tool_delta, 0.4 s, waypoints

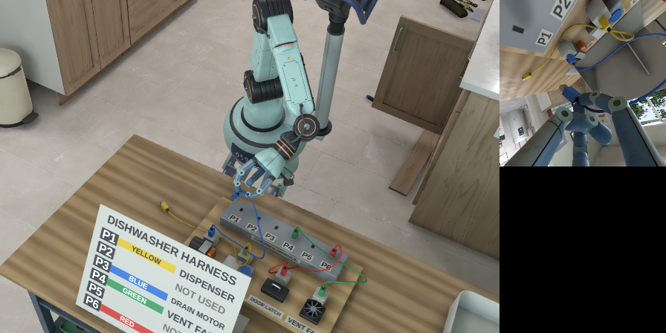R 72 1137 982, -68 54 -51, -8 -73 -67, 14, tips 0 28 102, 8 -2 141, -8 -2 142. Base. Camera 1333, 6 72 69, 100 -9 0

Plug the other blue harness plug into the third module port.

R585489451487542542502t500500500i484498491m517498490
